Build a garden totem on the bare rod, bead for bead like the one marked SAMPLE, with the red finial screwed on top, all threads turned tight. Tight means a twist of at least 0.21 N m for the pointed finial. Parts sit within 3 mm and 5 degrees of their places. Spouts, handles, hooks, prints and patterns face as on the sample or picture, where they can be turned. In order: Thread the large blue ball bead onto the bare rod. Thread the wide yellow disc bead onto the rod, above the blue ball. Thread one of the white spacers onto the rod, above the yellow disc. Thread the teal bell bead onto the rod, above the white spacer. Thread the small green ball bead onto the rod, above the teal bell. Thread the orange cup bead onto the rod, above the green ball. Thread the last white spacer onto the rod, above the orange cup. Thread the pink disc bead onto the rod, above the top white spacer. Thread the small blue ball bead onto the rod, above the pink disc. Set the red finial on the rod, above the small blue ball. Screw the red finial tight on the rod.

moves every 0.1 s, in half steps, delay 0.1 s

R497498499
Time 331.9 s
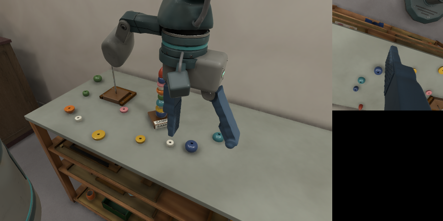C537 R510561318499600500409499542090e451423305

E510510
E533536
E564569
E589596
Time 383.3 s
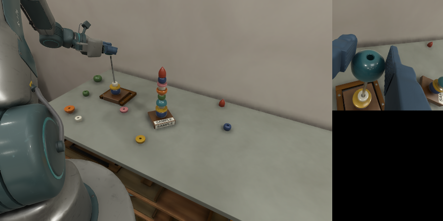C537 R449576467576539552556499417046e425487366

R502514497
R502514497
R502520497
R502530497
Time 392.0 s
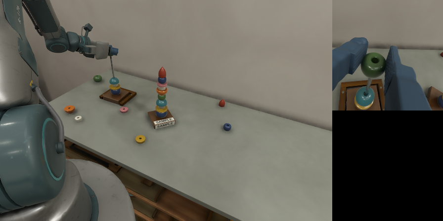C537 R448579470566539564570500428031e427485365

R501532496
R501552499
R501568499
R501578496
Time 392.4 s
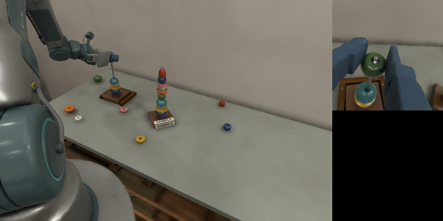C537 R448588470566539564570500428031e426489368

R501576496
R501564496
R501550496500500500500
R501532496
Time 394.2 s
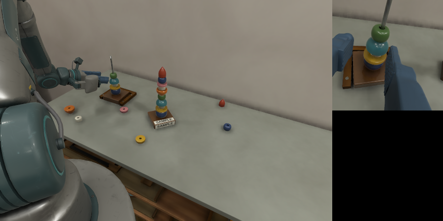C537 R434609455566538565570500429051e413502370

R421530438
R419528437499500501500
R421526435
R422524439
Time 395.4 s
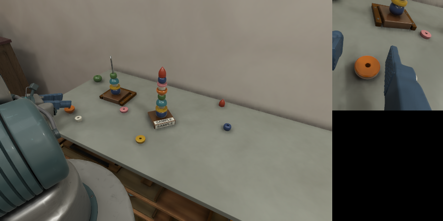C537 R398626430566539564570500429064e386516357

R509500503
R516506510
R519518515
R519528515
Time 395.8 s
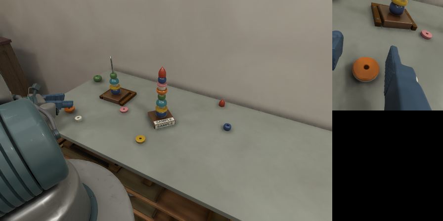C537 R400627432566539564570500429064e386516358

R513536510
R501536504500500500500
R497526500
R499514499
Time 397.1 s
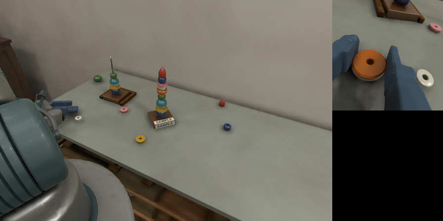C537 R402636434566539564570499428043e387525362

R500498497501500501490
R500498497500500500500
hold
hold
R501498499
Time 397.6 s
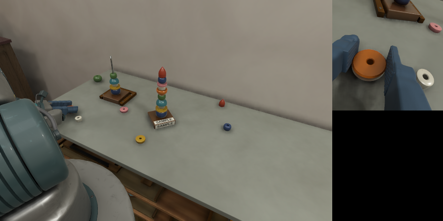C537 R402636434566539564570500428043e387525362

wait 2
R503486500
R507472501
R517450511
R529432519
R538420529
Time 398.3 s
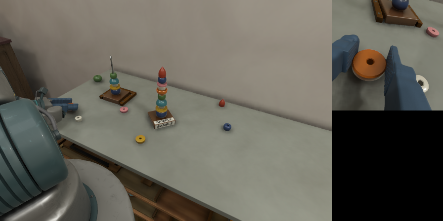C537 R403631435566539564570499429043e388520362

R544414535
R550412540
R551412539
R553414538
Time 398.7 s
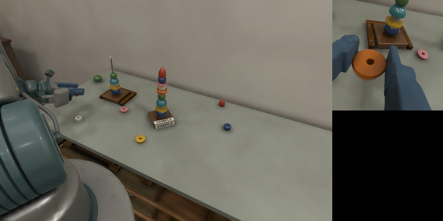C537 R412614443566539564570499429043e398506363

R553414538
R555414538
R556414538
R558418538
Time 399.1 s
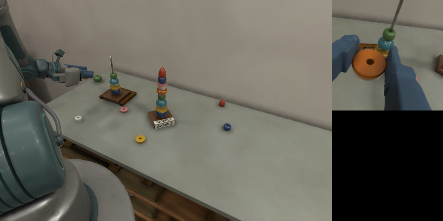C537 R424597452566540564570499428043e409493363

R561422538
R565428539
R570432540
R565448539
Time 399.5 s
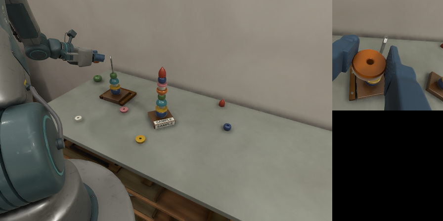C537 R437581461566540564570499428043e420484361

R557468533
R538488521
R521502510
R507504501
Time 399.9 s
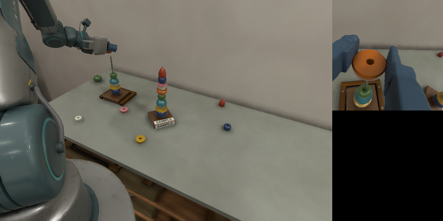C537 R448574468566540564570499428043e428481362

R503500497
hold
hold
R500504497501500499500
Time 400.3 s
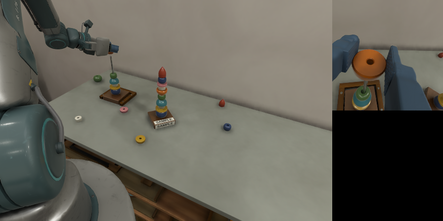C537 R450575469566539564570499428043e429482363

R500512497503500497500
R500516497
R500518497
R501526496
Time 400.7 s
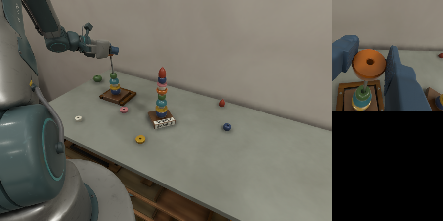C537 R449577469567538564570499428043e428484365

R501538496
R501558496
R500572497
R500570497
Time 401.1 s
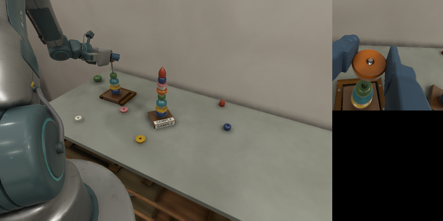C537 R450586469567538564570499428043e426489368

R500556497
R501536496
R501518496500500500519
R503504497
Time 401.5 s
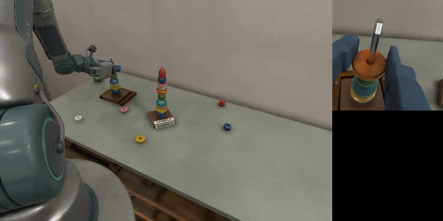C537 R449600469567537564570499428043e425498373

hold
hold
R500498497
hold
hold
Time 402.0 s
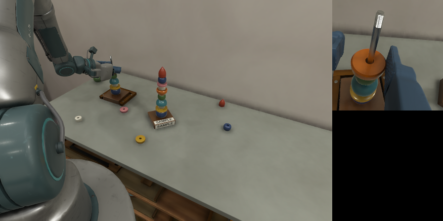C537 R450601469567537564570499428062e424499374

hold
R496492487
R490490473
R475494452
R461502435
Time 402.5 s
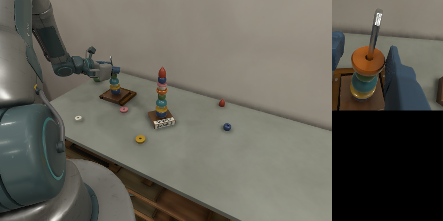C537 R448600466567538564570499428062e424497373

R450520422
R445538420499500501486
R442546420
R442546420
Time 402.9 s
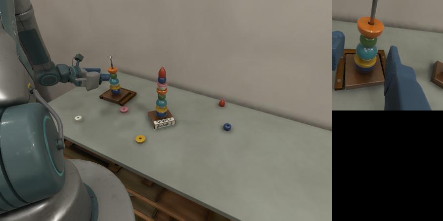C537 R438604451566538565570499429062e415496368

R442546417
R443542415499502501500
R445540414
R446540416
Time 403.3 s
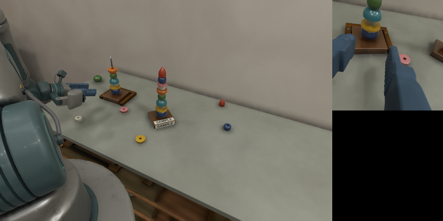C537 R425614434566538564570499429048e402501363

R451542424
R458542437
R472536457499500501500
R486524478
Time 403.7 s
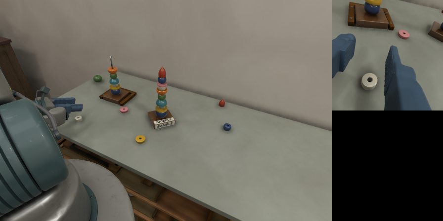C537 R414624418566538564570499428048e389507357

R497512492
hold
hold
hold
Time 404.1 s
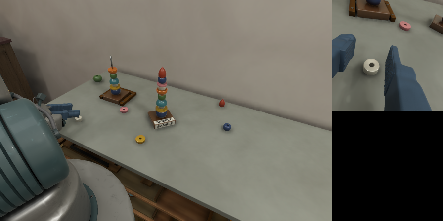C537 R413627415566539564570499428048e387510356

hold
hold
R499496499
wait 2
R501498499
hold
R501498499
R507500504
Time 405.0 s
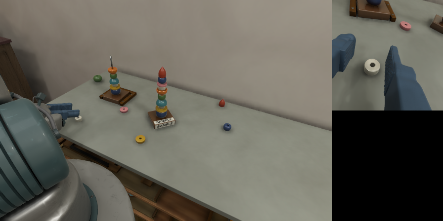C537 R412627416566539564570499428048e387510356

R514504511
R520514514
R520526514
R511532511
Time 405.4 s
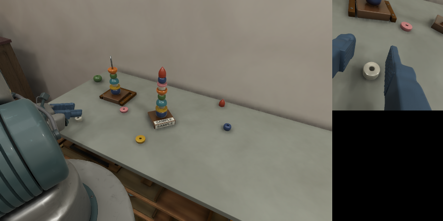C537 R415629418566539564570499428048e388512358

R503532506
R500524500
R501516499
hold
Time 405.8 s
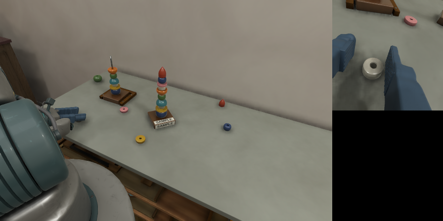C537 R416636420566539564570499428048e388519361

hold
R500496497500500500460
R500498497500500500460
R499498499500500500460
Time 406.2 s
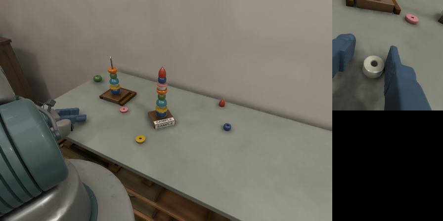C537 R416637420566539564570499428048e388519361

R501498499500500500465
R501496499
hold
hold
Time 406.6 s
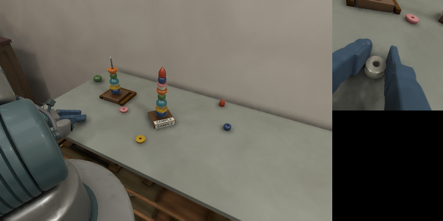C537 R416637420566539564570499428025e388520361

hold
R501486499
R506472503
R514452514
R523436525501498501500
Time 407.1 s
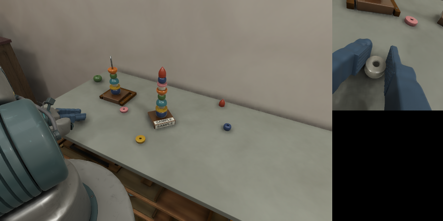C537 R416635420566539564570499428025e389517361

R532424538
R540418548
R543418553501498499500
R542420555
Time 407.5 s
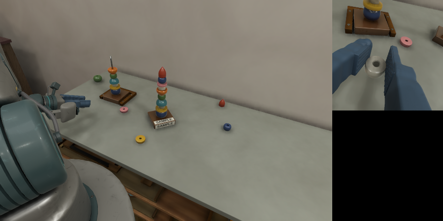C537 R423620429565540565571500429025e398504362

R540420556
R538418558
R538418558
R538420558
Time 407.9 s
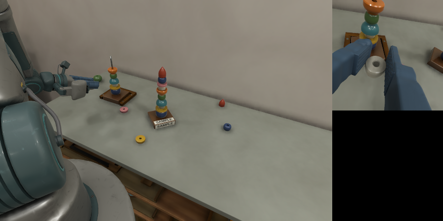C537 R431603441565539565571499430025e410492363

R536420560500502500500
R535422561
R536422563
R536428563503502500500
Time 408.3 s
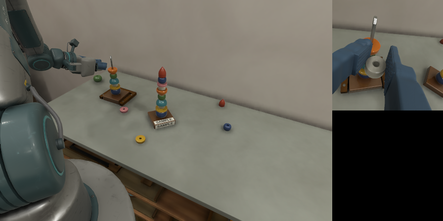C537 R439587455566540564570499429025e420484362

R535442555
R529460548
R519480532
R513498515
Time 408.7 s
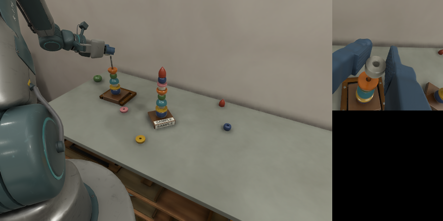C537 R446575468566540564569500428025e426482363

R506502506
R501500499
hold
hold
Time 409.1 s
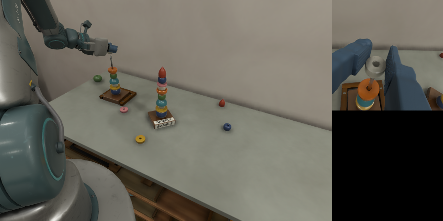C537 R448576470566539564570500428025e427483364

hold
hold
R501504499
R501512499
R501514499
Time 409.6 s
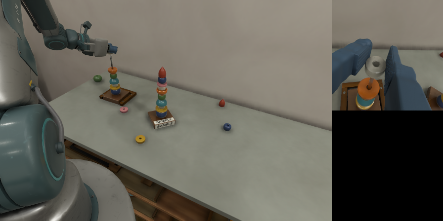C537 R448577470566539564570500428025e427484364

R500514497
R501518496
R501526496
R501540496
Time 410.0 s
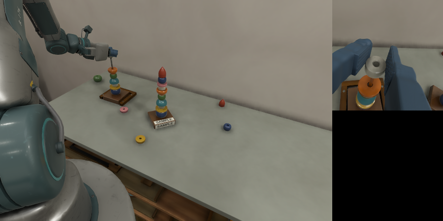C537 R448581470566539564570500428025e427486366

R501552499
R501554499
R503542497
R501524496
